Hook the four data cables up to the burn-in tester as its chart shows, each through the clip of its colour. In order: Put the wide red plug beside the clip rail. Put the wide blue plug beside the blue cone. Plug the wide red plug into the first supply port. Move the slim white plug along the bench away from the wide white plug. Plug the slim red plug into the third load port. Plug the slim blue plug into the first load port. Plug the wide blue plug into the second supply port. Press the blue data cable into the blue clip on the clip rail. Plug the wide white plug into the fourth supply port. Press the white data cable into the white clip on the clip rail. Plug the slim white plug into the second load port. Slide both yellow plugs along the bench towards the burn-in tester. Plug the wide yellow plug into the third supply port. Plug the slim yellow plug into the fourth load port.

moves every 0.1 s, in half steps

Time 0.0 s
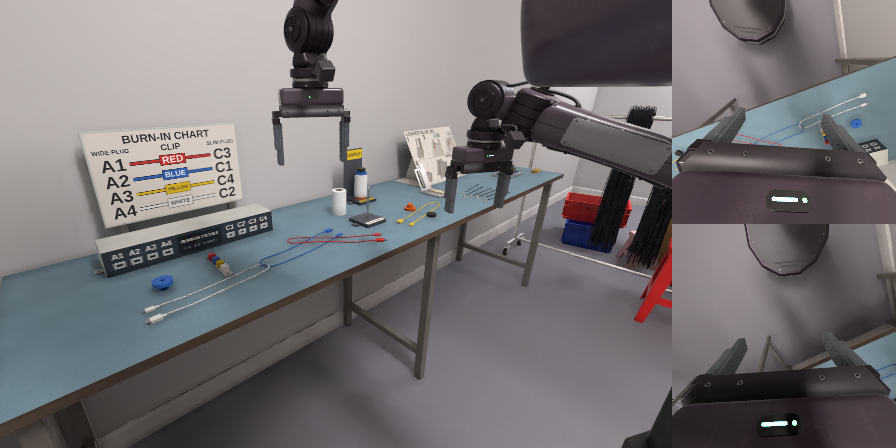C521 R576553418500600500403500475110e637524356 L492526410500600500403500475110e467414353

R502498499 L503498497
L502498499
R503500497 L500498500503500500500
L495496504
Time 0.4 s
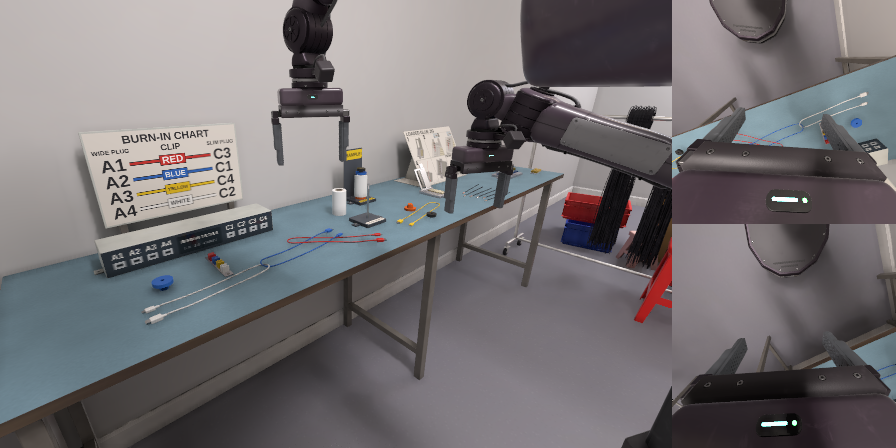C521 R576553418500600500403500475110e637524356 L491526410500600501403500475110e466415352

L491492508506502501500e492508491
L483490511510502502500e486512483
R502498499 L477490513512502503500e485514478
L473488517512502503500e484518477
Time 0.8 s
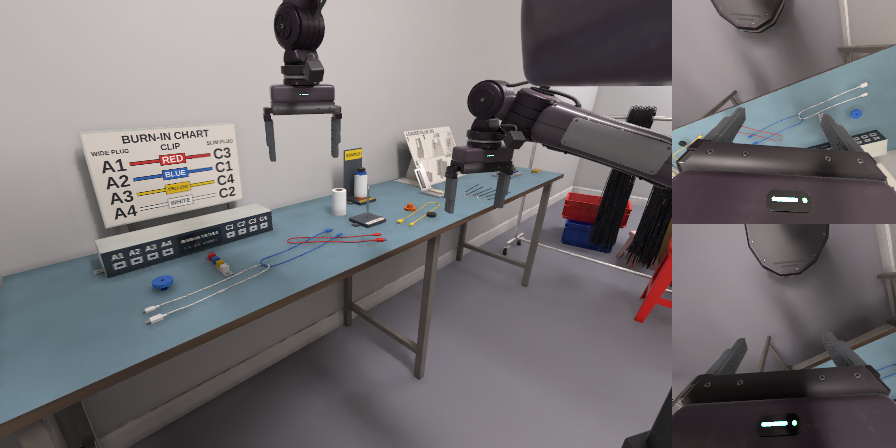C521 R576553418500600500403500475110e638524356 L486524413499600508403501476110e464417348

L468486518515502503500e482522468
L461482518517504505500e480524462
L454482516518504506500e479530458
L448482516519502508500e479534455
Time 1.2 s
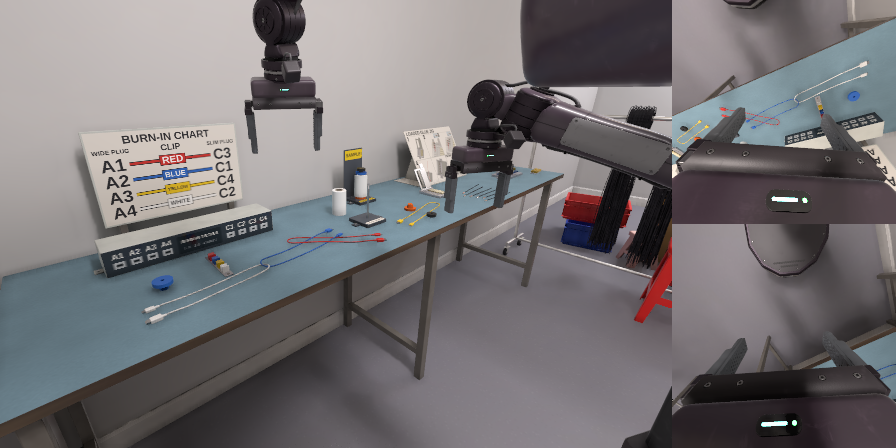C521 R576553418500600500403500475110e637524356 L477521417496598521402501479110e459422339

L445482511518502509500e480542452
L439480508519502511500e482546445
L433484503518500513500e485550443
L429486498517498515500e489554445
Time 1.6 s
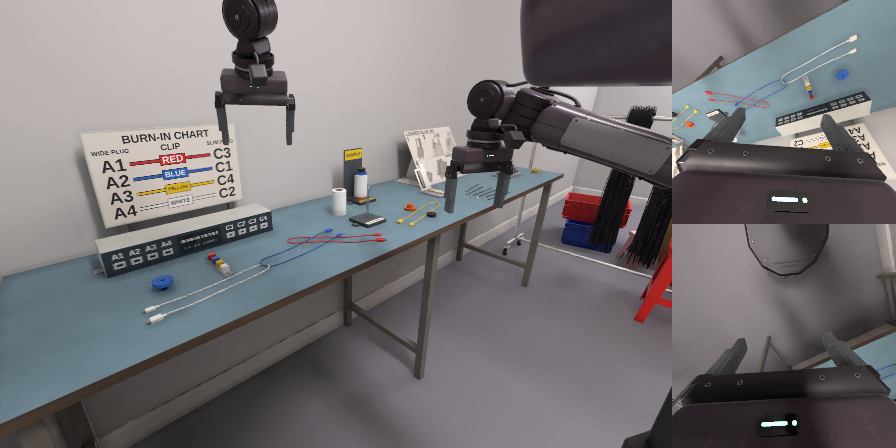C521 R576553418500600500403500475110e637524356 L464518419489594533402496480110e455433327

L428488491514498514500e493562447
L427492482513498516500e499566444
L426500472511496517500
L431506465508496517500
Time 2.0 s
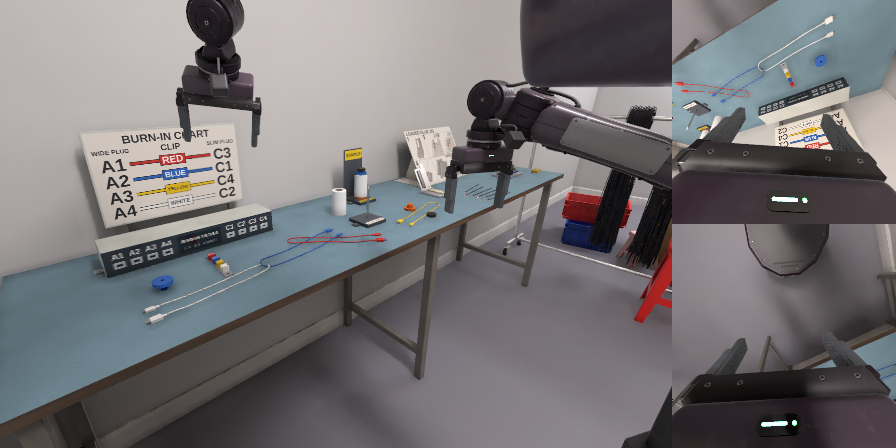C521 R576553418500600500403500475110e637524356 L445517415477588542404486477110e455449313

L433514459504496517500
L438522452500496516500
L446530446497496512500e530582461
L455538441494494512500e536588466
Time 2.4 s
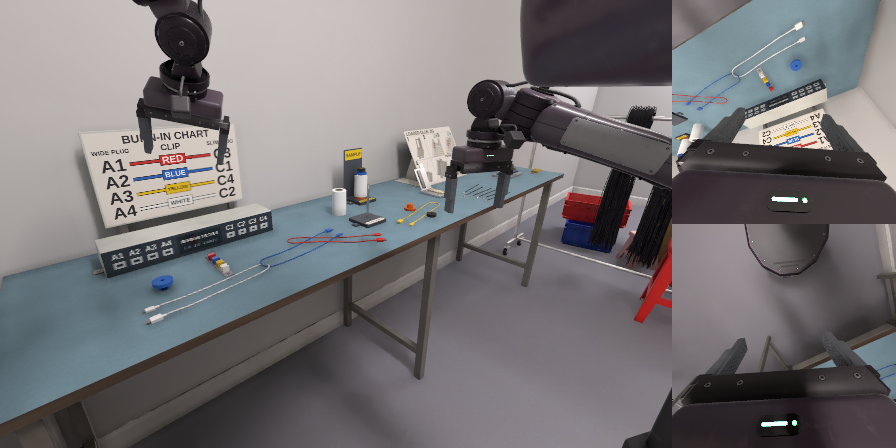C521 R576553418500600500403500475110e637524356 L432523404467585541406476474110e460467303

L464546439492494512500e543588473
L473552437489496509500e549588478
L485556440487498506500e553584486
L495562440485498504500e559580494
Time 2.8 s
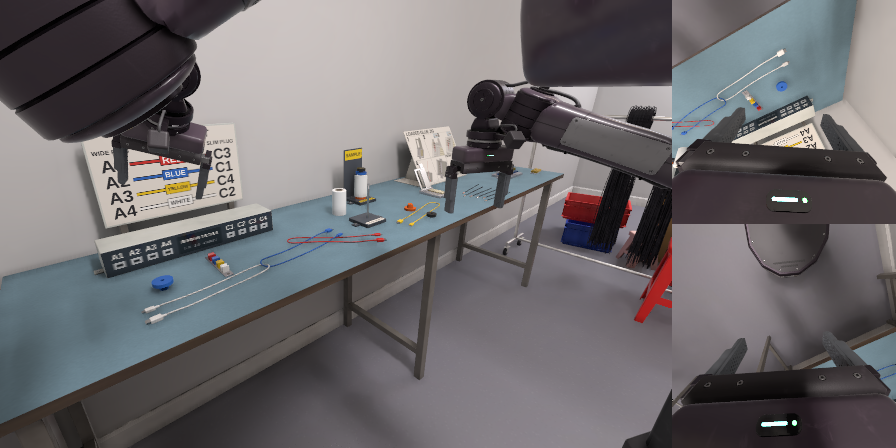C521 R576553418500600500403500475110e637524356 L426533392462586534408469474110e471487298

L501564443486496501500e562578501
L503560449486492498500e563576511
L495552455490484498500e563572524
L484544461496474495500e561566538
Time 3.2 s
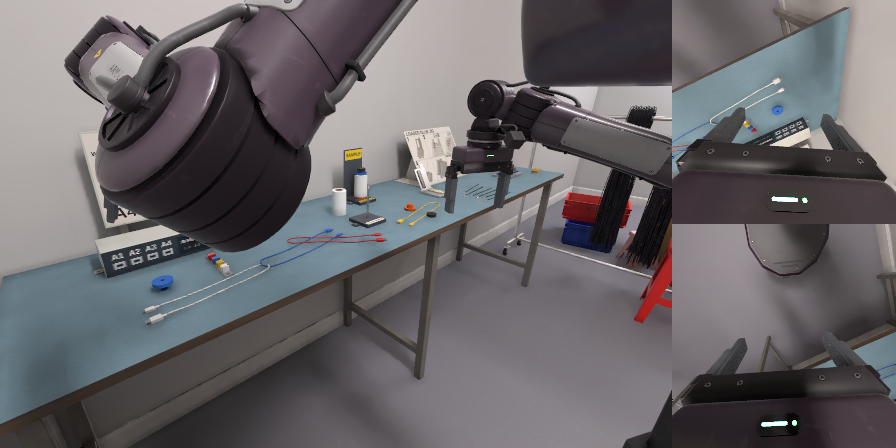C521 R576553418500600500403500475110e637524356 L425548380461589521410468469110e485503300

L477542465499462493500e557562555
L478540469501452489500e551554570
L487540477502448483500e543544576
L500540484502450480500e537532575
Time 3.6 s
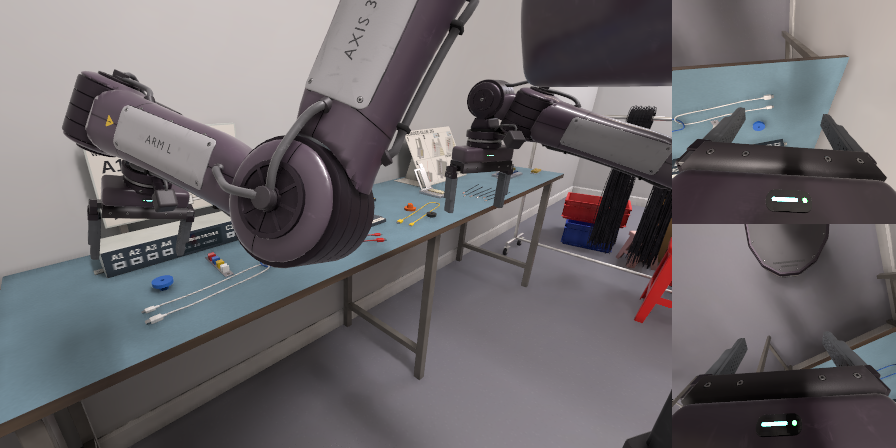C521 R576553418500600500403500475110e637524356 L421558375466593509423478440110e497515314

L514542492502454478500e532524572
L527542499501460476500e528518567
L539540507500468477500e525512560
L543536512500476477500e521506552
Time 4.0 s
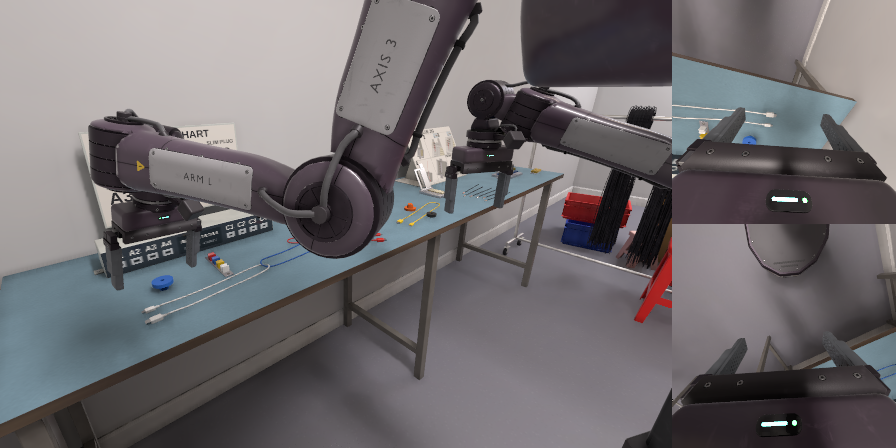C521 R576553418500600500403500475110e637524356 L427568375482598502440491420110e504520329

L544532516498482478500
L544526516499484480500
L540520514499488483500
L534514514499492486500
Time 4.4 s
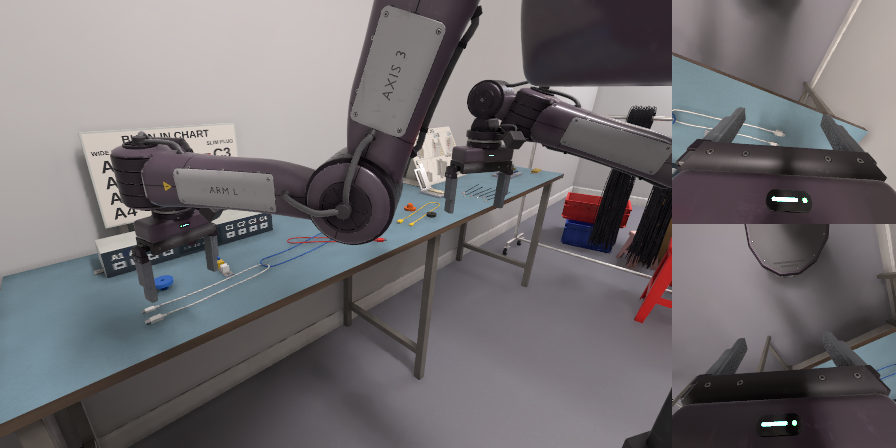C521 R576553418500600500403500475110e637524356 L435573379495600501448498415110e509520338

L523508510498496491500
L515504506499498496500
hold
hold
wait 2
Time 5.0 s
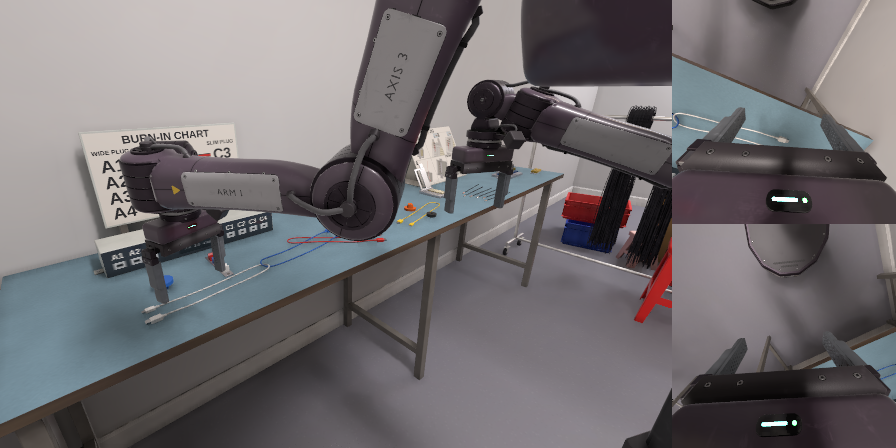C521 R576553418500600500403500475110e637524356 L438575380500600500449500414110e510520341

hold
L505494496
hold
hold
hold
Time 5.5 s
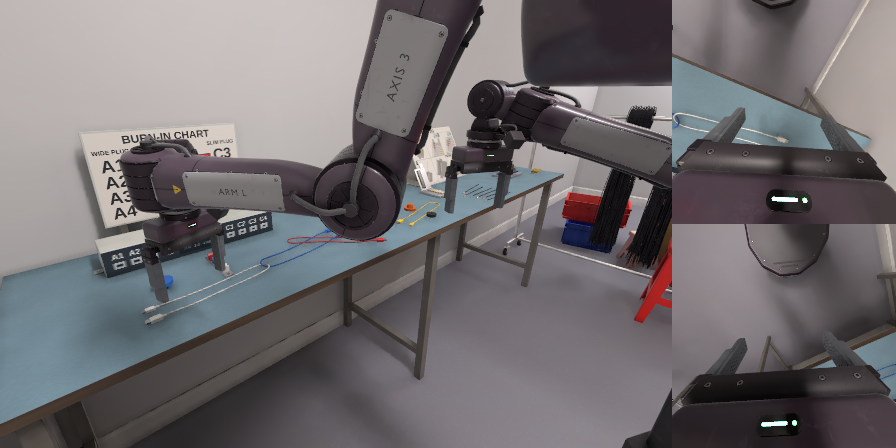C521 R576553418500600500403500475110e637524356 L438574380500600500449500414110e510520341

B501500500
B506502499
B514505498
B522507498
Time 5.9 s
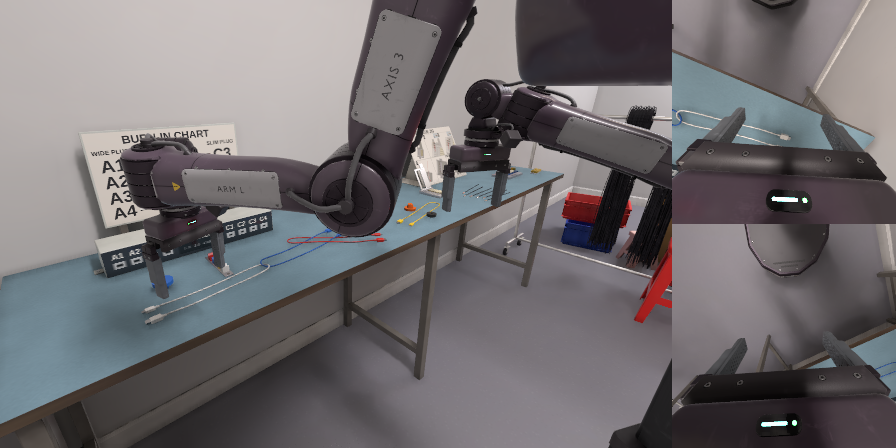C521 R574553421500600500403500475110e636524359 L437574383500600500449500414110e509520344

B530510497
B536512496
B542513496
B546514496
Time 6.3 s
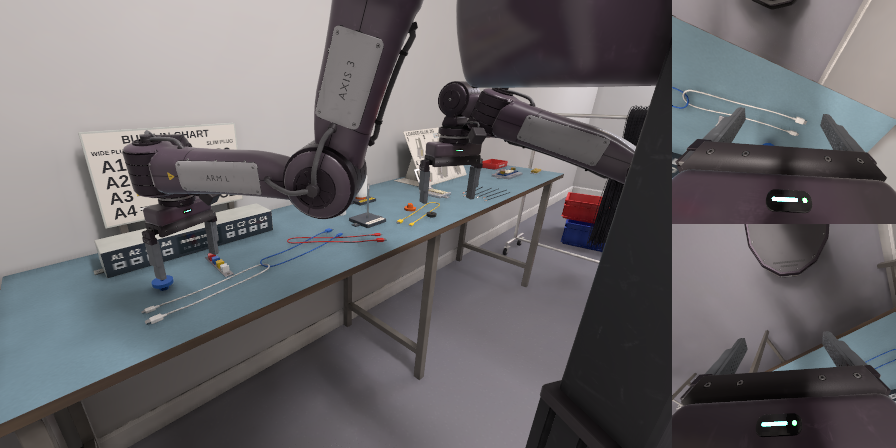C521 R565553437500600500403500476110e627524372 L427575401500600500448500415110e500520358

B549516495
B551517494
B553517494
B554517495
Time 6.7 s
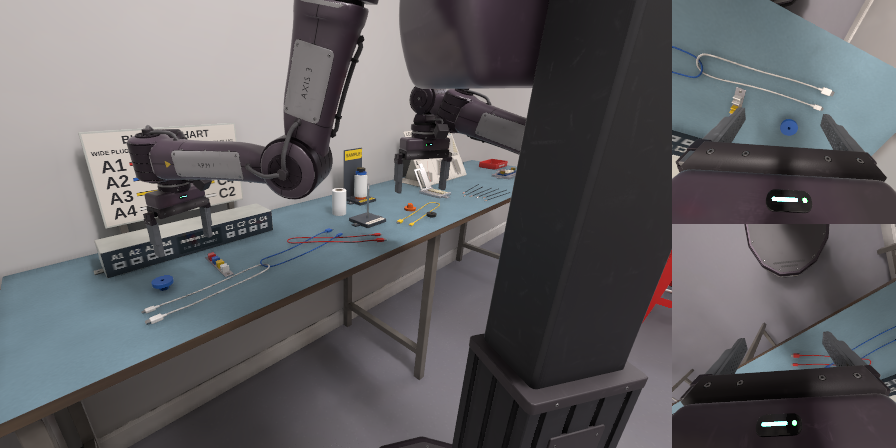C521 R556553454500600500403500478110e616524391 L417574421500600500447500415110e488520380

B552517495
B550516495
B547515495
B542514496
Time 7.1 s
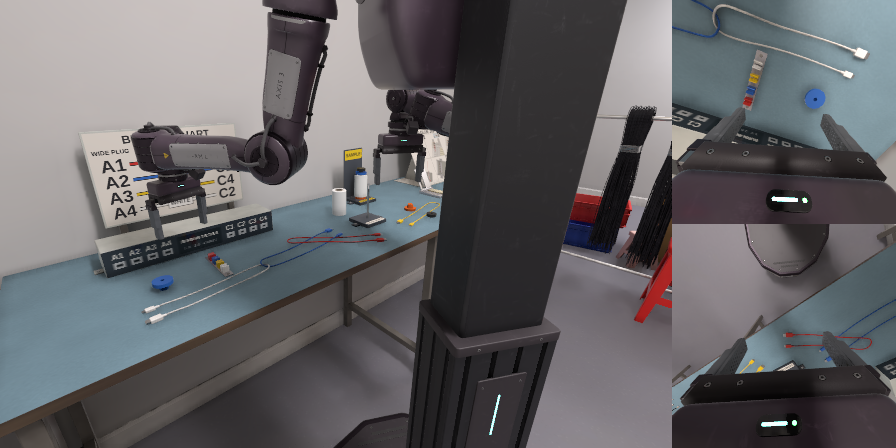C521 R544553477500600500402500479110e604524410 L405575446500600500445500416110e477520401

B536512496
B530510497
B524507497
B517505498
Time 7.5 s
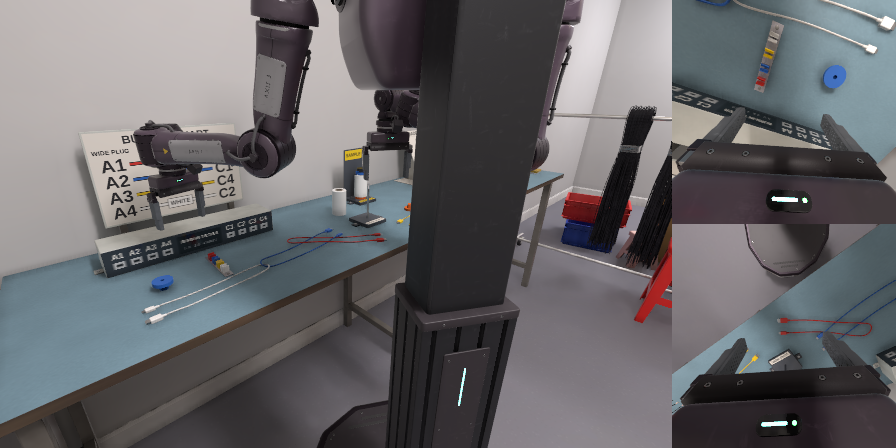C521 R539553489500600500402500480110e597524422 L399575458500600500445500417110e470520415

B508503499
hold
hold
hold
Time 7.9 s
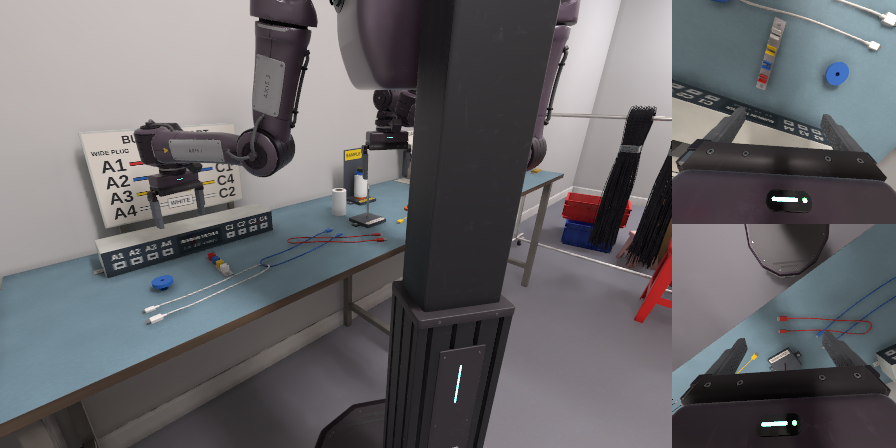C521 R539553489500600500402500480110e596524424 L399574459500600500444500417110e469520417

hold
hold
hold
hold
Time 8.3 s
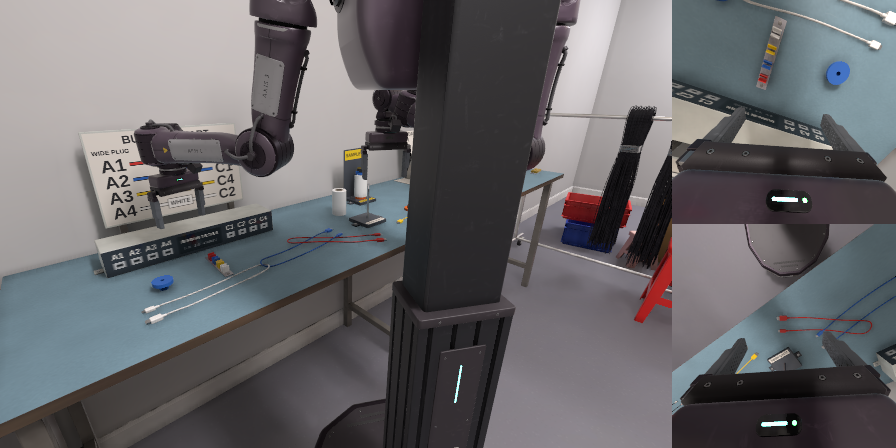C521 R538553490500600500402500480110e596524424 L399575460500600500444500417110e468520416

hold
hold
R521512507500502500500 L502500490500498500460
R541528519500506500500 L499504483500498500460
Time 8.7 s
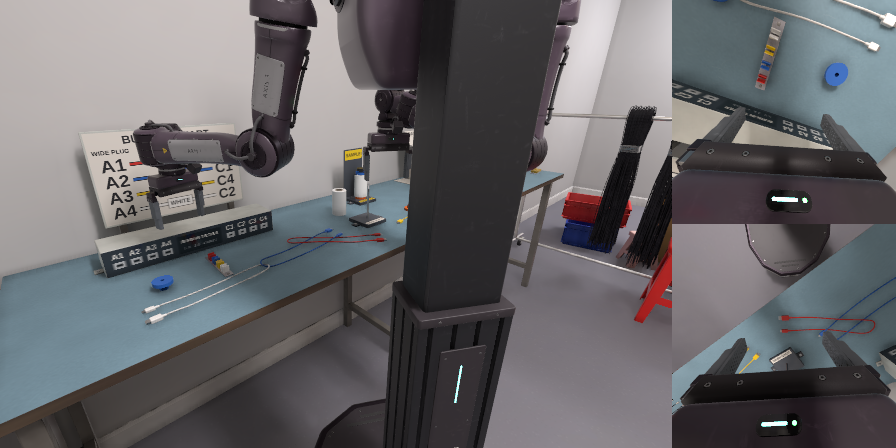C521 R541555491500600500402500482110e597524424 L399575458500600500445500416110e469520416

R561542528500508500500 L498508476500496500460
R576550534501510502500 L499510470500494500500
R584556535501512502500 L498512463500494500463
R586558536502512499500 L499514457501494502500
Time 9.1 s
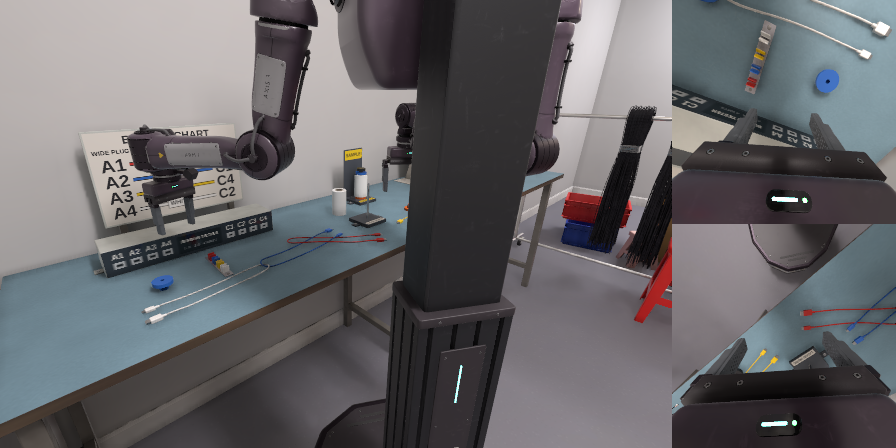C521 R557567498500600500401500490110e599523419 L398578451500600500448500414069e469521413

R589554534502512499500 L498518456501492502500
R594548527500514500500 L496520454500490500500
R599538518500514500500 L496522454500490500500
R606528510502514499500 L496524457500490500500
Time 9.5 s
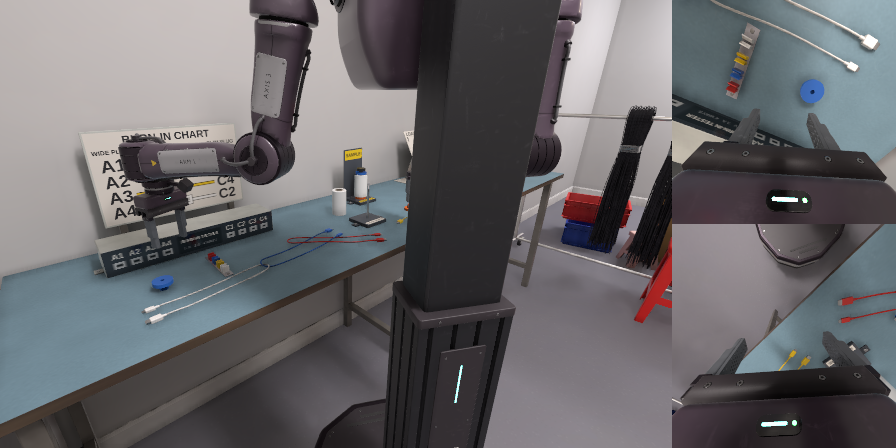C521 R578577504500600500400500500110e598523416 L397583442500600500455500411068e470522406

R609518502502514499500 L497524461500492500500
R610512496500514500500 L498522466500492500500
R612508495500514500500 L499522467500492500500
R610508494502514499500 L500520472501492502500
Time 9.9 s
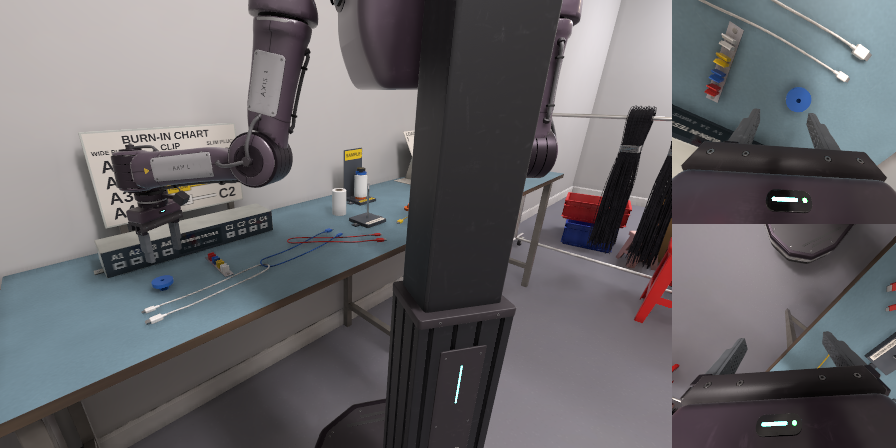C521 R602579504499600500401499511110e595523414 L396588434500600500460500408068e470522399

R607508493502514499500 L498520476501492502500
R600508494500512500500 L500518477500494500500
R589506495499510498500 L499516480500496500500
R574504497500510497500 L500514484500496500500
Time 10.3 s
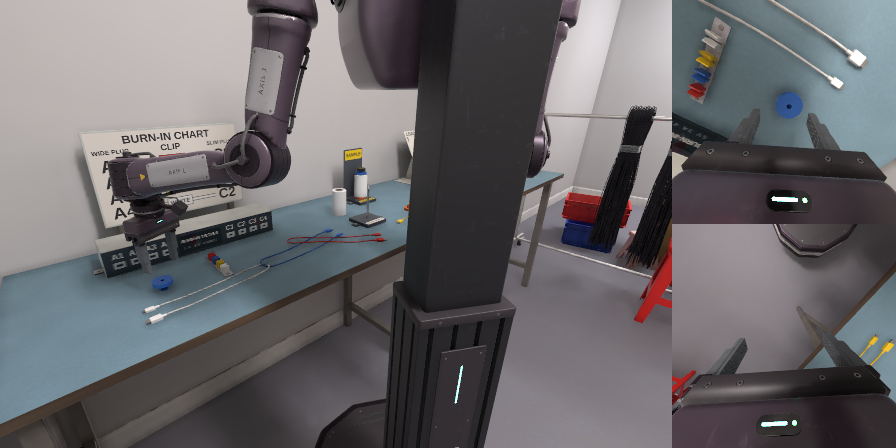C521 R623581503500600500402500519110e593523417 L395593430500600500464500407068e469521395

R560504495502508499500 L500512487500496500500
R545502495500506500500 L500510487500496500500
R523500497 L501506492
hold
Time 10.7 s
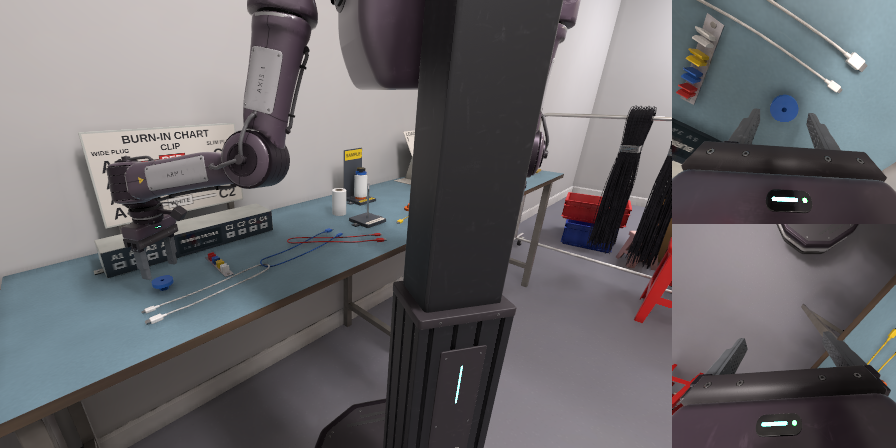C521 R630582502500600500403500523110e594524420 L395595428500600500467500406068e469521393

R503500497
hold
R502500499
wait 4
R503498497
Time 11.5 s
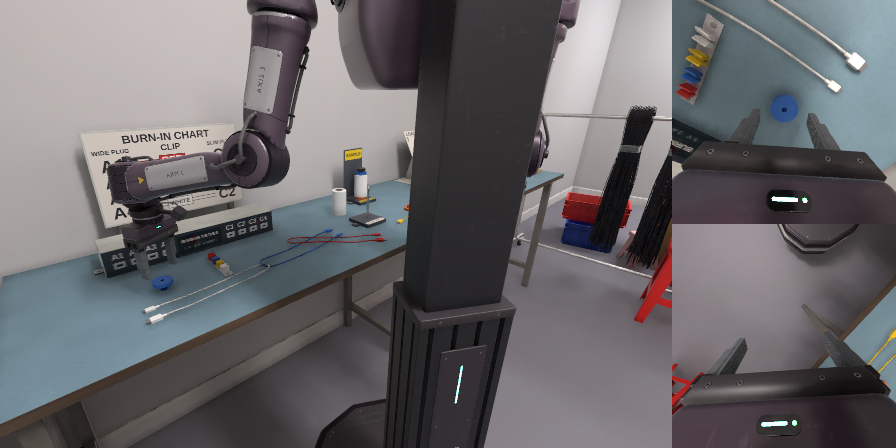C521 R631582502500600500403500523110e594524420 L395595428500600500467500406068e469521393

hold
hold
hold
L500514500
L500530500
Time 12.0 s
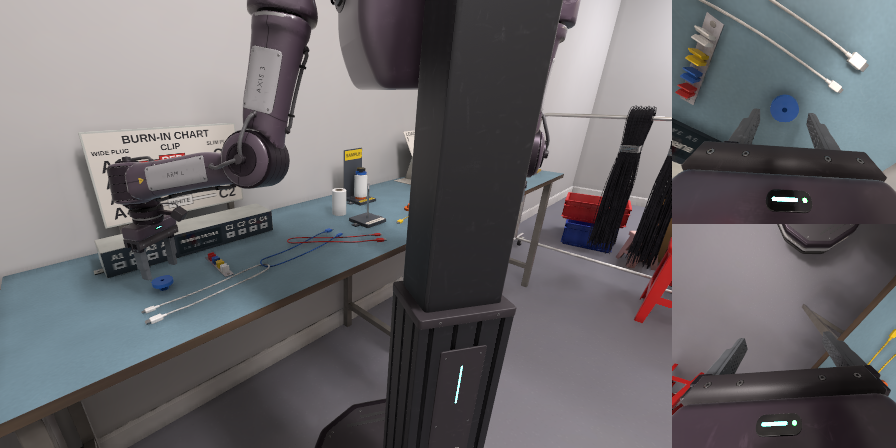C521 R631582502500600500403500523110e594524420 L395596428500600500467500406068e468521392

L499536498501500502500
L499530498
L502524499
L502518499
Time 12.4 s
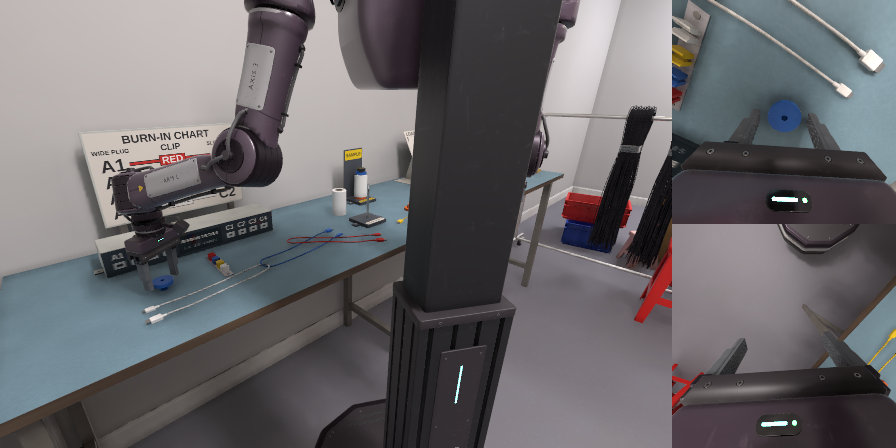C521 R631582502500600500403500523110e594524420 L395603428500600501467500406068e466520389

hold
L502500499
hold
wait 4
L501500502
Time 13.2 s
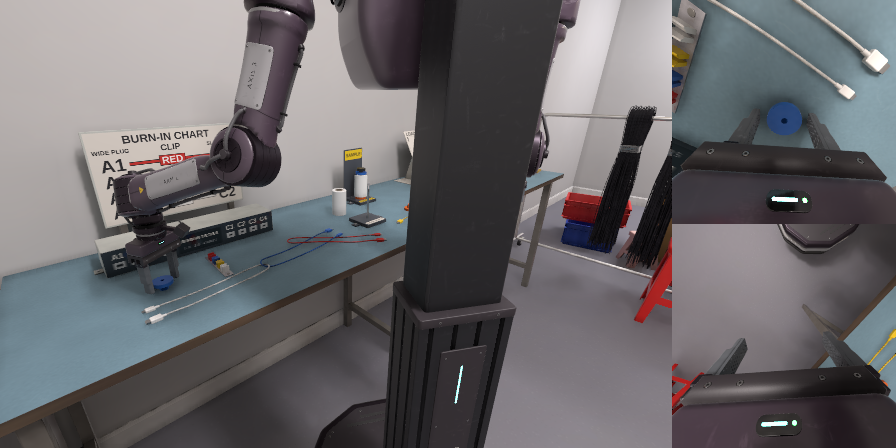C521 R631582502500600500403500523110e594524420 L395605428500600501467500406068e466520389

hold
hold
hold
L502498499500500500474
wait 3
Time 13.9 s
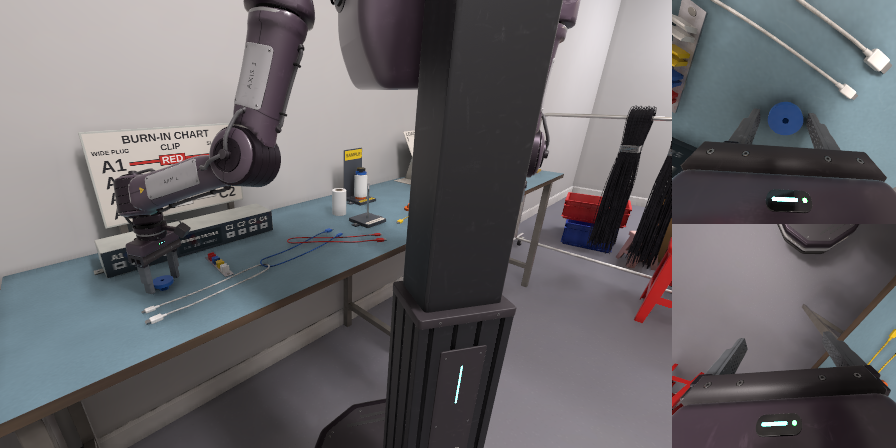C521 R631582502500600500403500523110e594524420 L395605429500600500467500406061e465520389

hold
hold
hold
L503498497500500500493
L503486497
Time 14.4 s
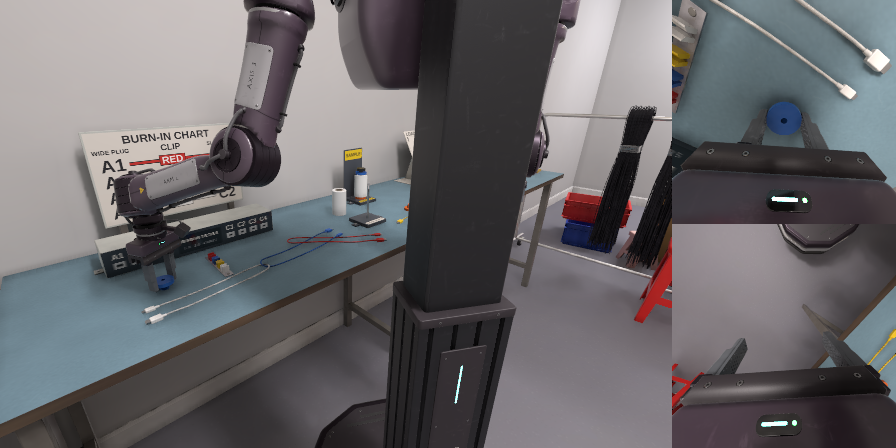C521 R631582502500600500403500523110e594524420 L395605429500600500467500406047e465520389

L500466497
L487456484
L466462461e478494502
L446474443499500498500
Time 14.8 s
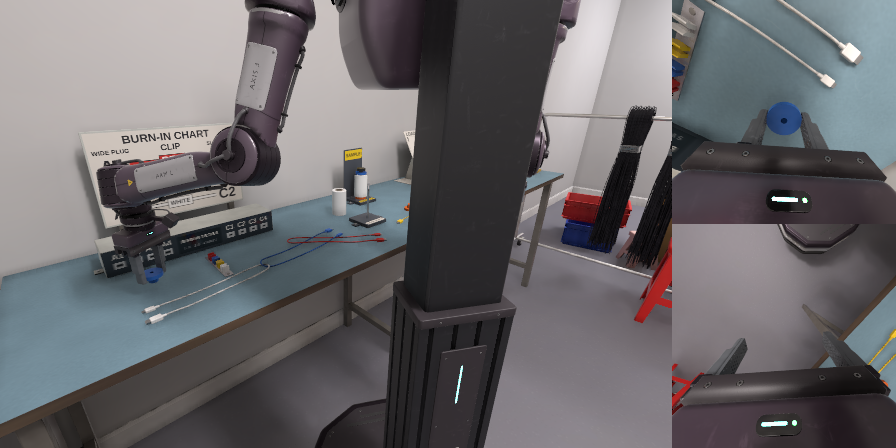C521 R631582502500600500403500523110e594524420 L390597423499600500467500406046e465520390

L435486432
L431496427
L431498427
L432498429
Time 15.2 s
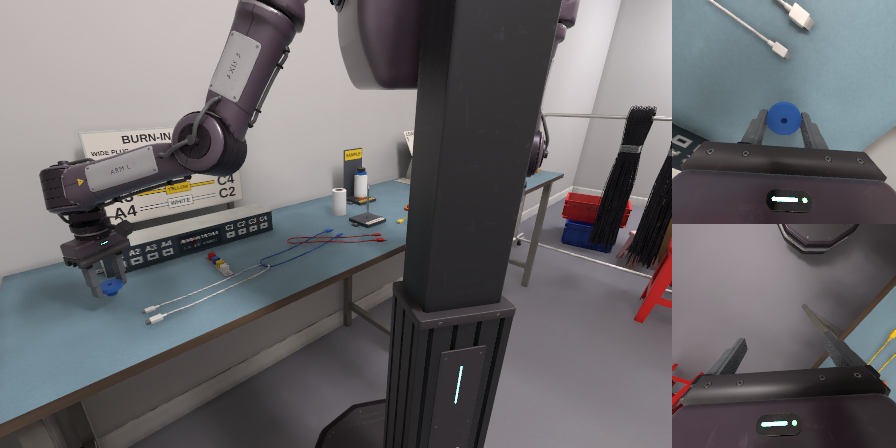C521 R631582502500600500403500523110e594524420 L377596410501600500467500406046e453514387

L434496430
L440498435
L448504444
L463516460
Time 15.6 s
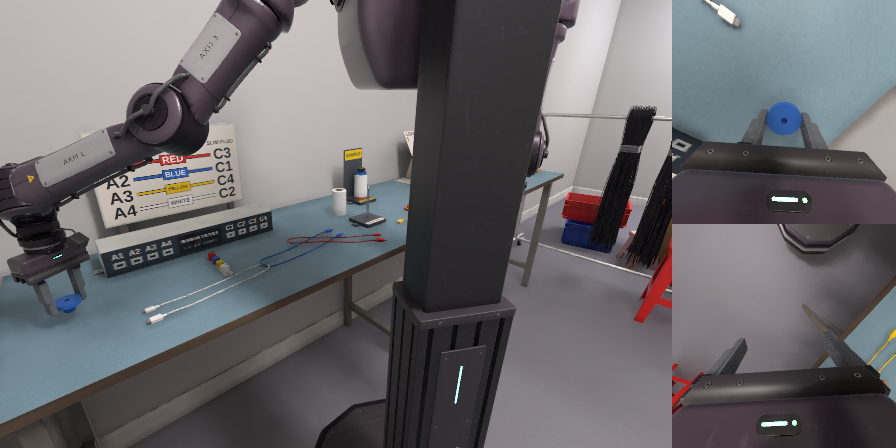C521 R631582502500600500403500523110e594524420 L362597395501600500467500406046e439505385

L480530478
L494534489
L499526496
L502516499
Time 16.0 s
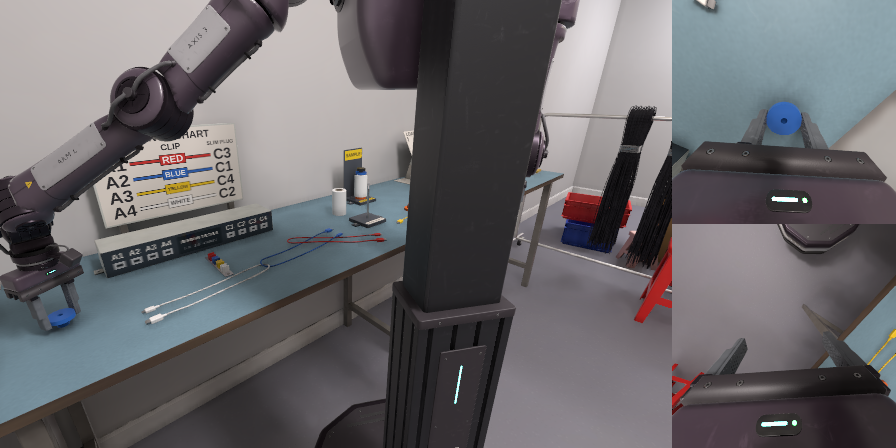C521 R631582502500600500403500523110e594524420 L360604393500600500467500406046e432499389

hold
hold
hold
L504498499
hold
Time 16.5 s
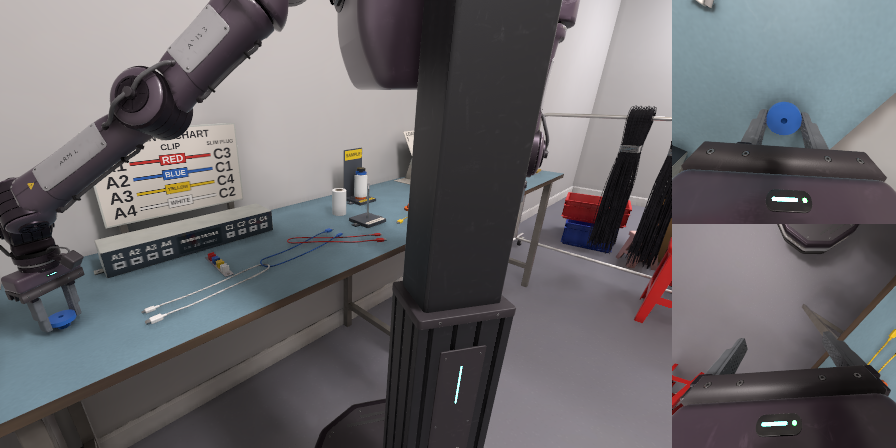C521 R631582502500600500403500523110e594524420 L360605393500600500467500406046e431499390

hold
hold
L503498497500500500513
hold
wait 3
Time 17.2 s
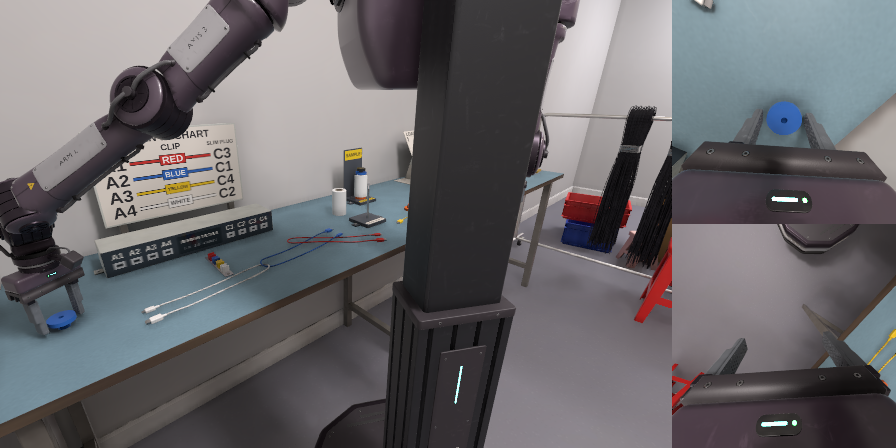C521 R631582502500600500403500523110e594524420 L360605392500600500467500406059e431499390

hold
L502494499
L502474499501500502500
L505452503
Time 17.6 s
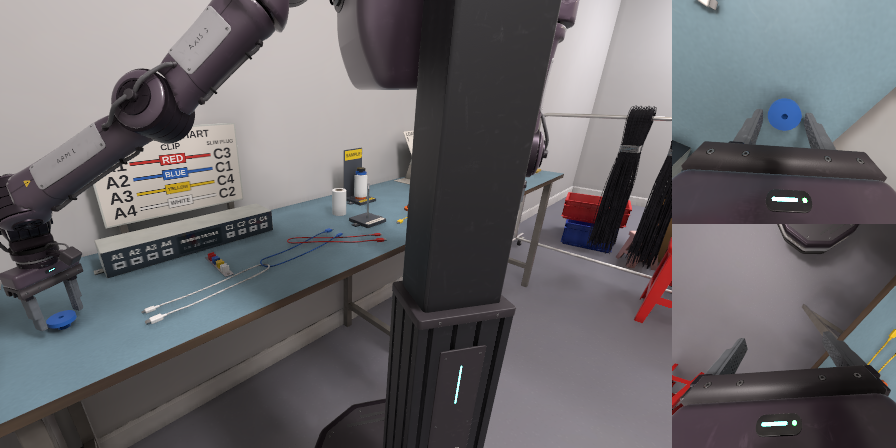C521 R631582502500600500403500523110e594524420 L360603393500600500467500406059e433500388

L524442517500498500500
L543446535500496500500
L563464552500494500500
L577484567502494499500
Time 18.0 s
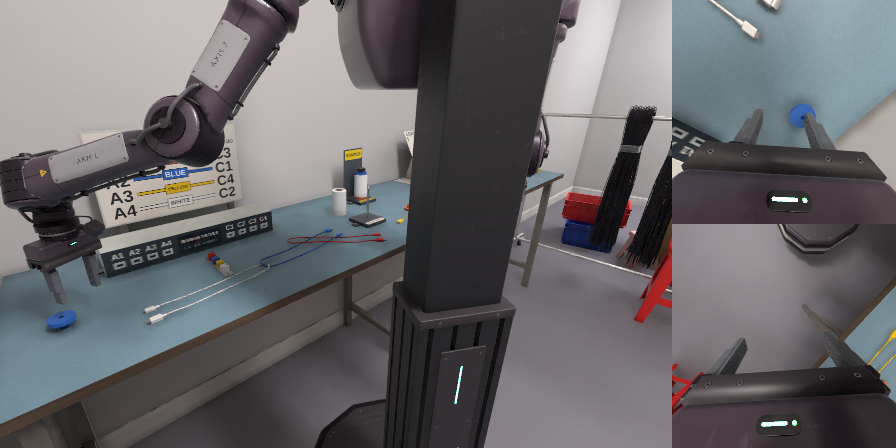C521 R631582502500600500403500523110e594524420 L370592402499600500470499405059e445509384

L583494575502492499500
L583496575500492500500
L583496575502492499500
L583496575502492499500
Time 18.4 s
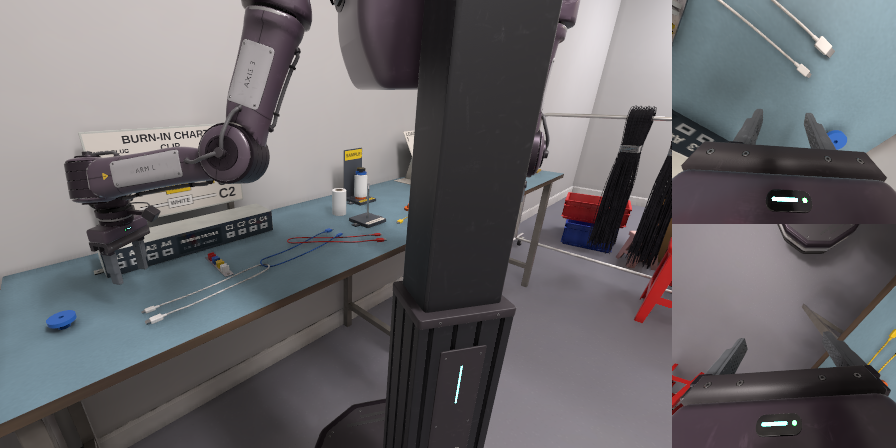C521 R631582502500600500403500523110e594524420 L388591418499600500476500403059e461518389

L580494574500494500500
L582494573500494500500
L582496573502492499500
L582496573502492499500
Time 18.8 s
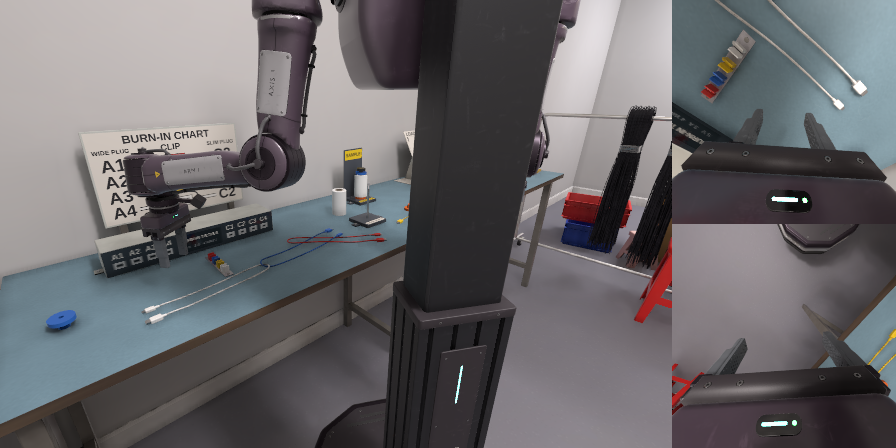C521 R631582502500600500403500523110e594524420 L403590433499600500480500402059e476523394

L580494571500494500500
L582494570500494500500
L585496568502492499500
L587498564502492499500
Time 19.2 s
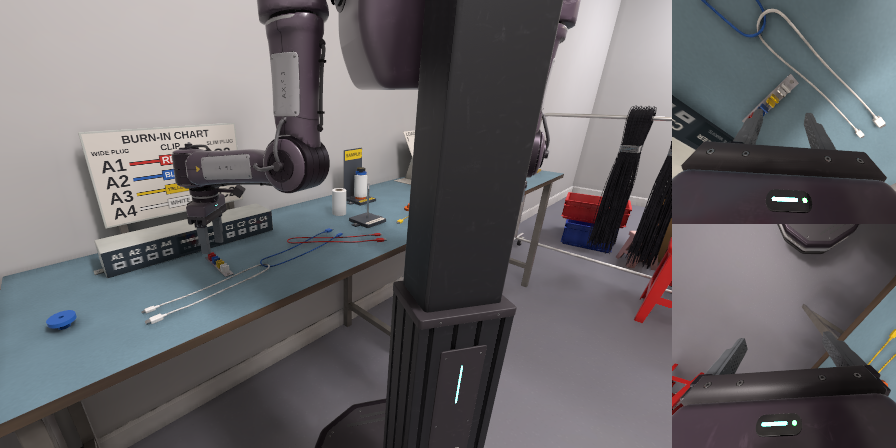C521 R631582502500600500403500523110e594524420 L424589450499600500487500401059e486523395

L589498557500492500500
L593498551500492500500
L596500549502490499500
L597500548502490499500
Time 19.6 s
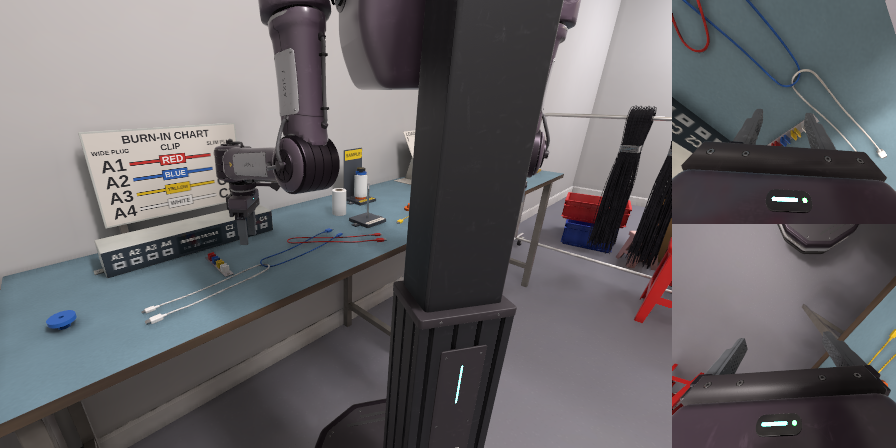C521 R631582502500600500403500523110e594524420 L444589462499600500494500400059e490523390

L596500546500492500500
L596500546500492500500
L596500546502492499500
L597500548502490499500
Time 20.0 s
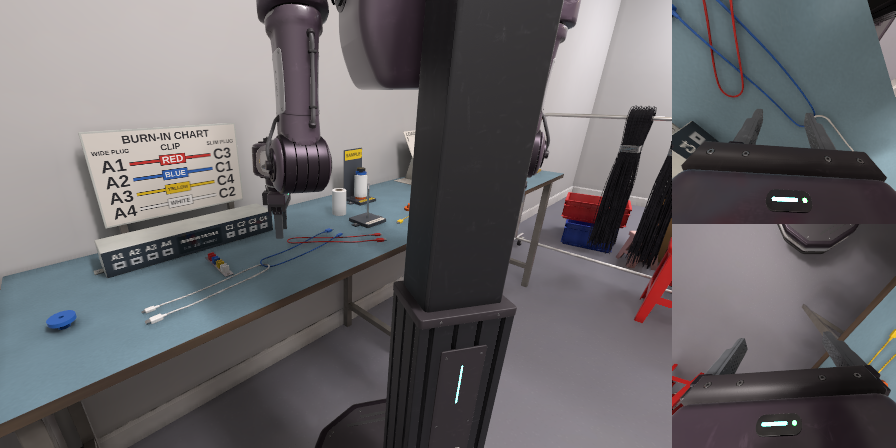C521 R631582502500600500403500523110e594524420 L466589473499600500501500400059e488522387

L597500548502490499500
L596500546500492500500
L596500543500492500500
L599502541502492499500
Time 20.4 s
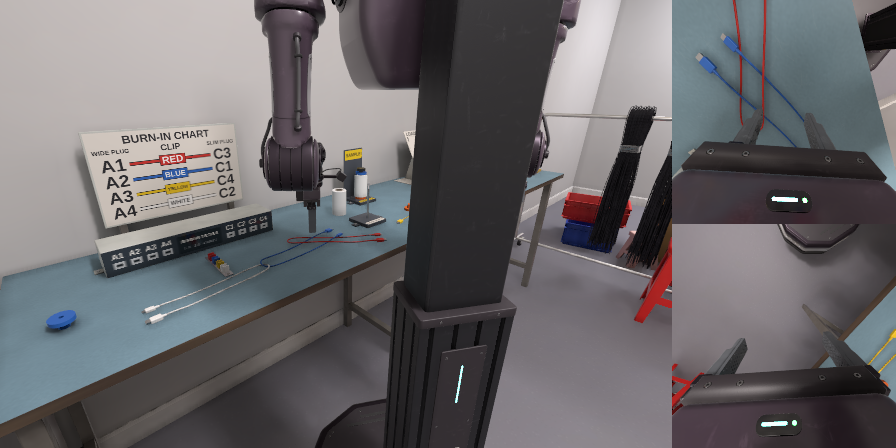C521 R631582502500600500403500523110e594524420 L487590483499600499508499400059e484523393

L601504537502494499500
L602504534502494499500
L602506528
L604510524502496499500e512498557
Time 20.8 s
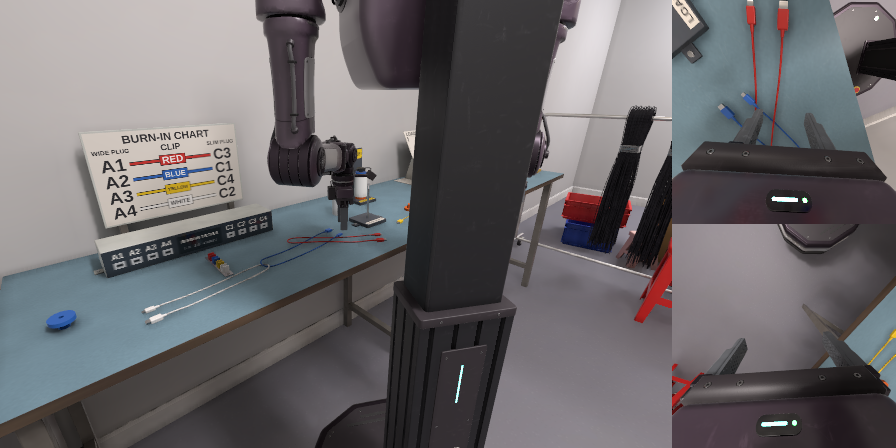C521 R631582502500600500403500523110e594524420 L510591491499600500512500401059e485524403

L599510521500496500500
L593508520
L581506517502498499500
L570506513502496499500
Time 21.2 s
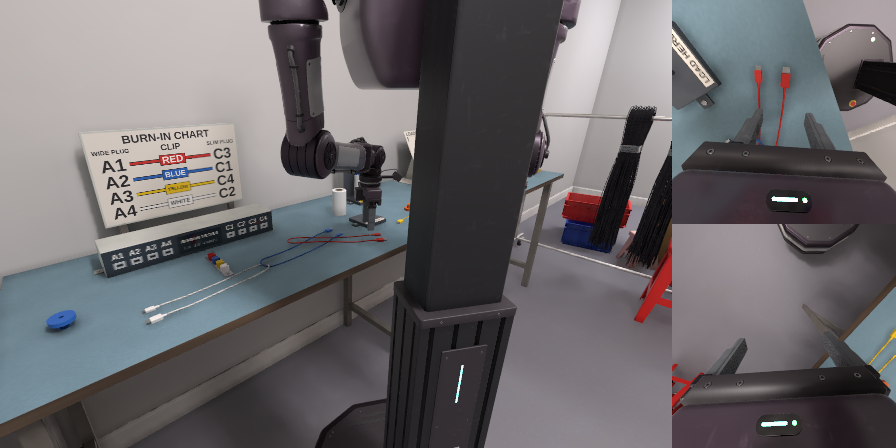C521 R631582502500600500403500523110e594523420 L530593495499600500514500401059e489522415

L554504510
L540502509
L521500504
hold
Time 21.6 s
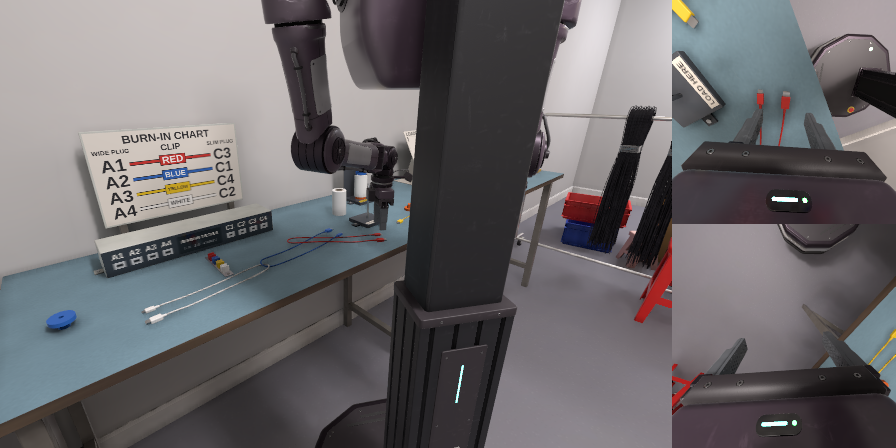C521 R631582502500600500403500523110e594523419 L537594497499600500515500401059e494521420

hold
hold
hold
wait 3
L496500495
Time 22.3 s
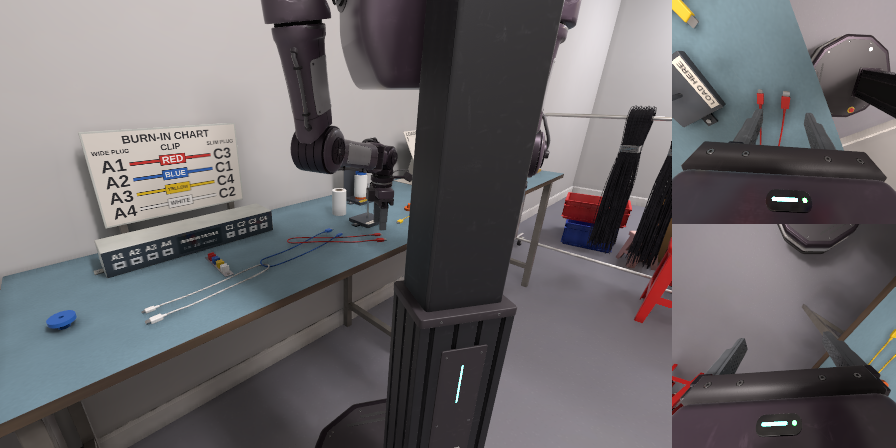C521 R631582502500600500403500523110e594523420 L537594497499600500515500401059e494521420

hold
hold
hold
L499520496500500497470
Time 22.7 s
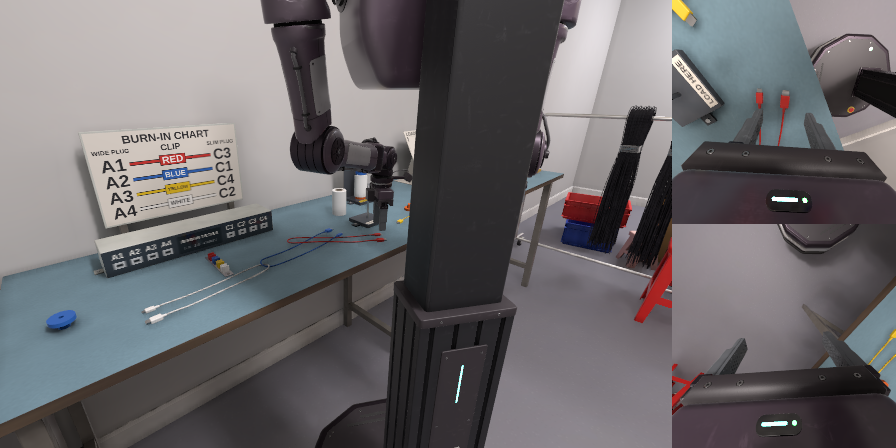C521 R631582502500600500403500523110e594523420 L537595497499600500515500401059e493521419

L499540496
L499544496
L502538499
L500532497
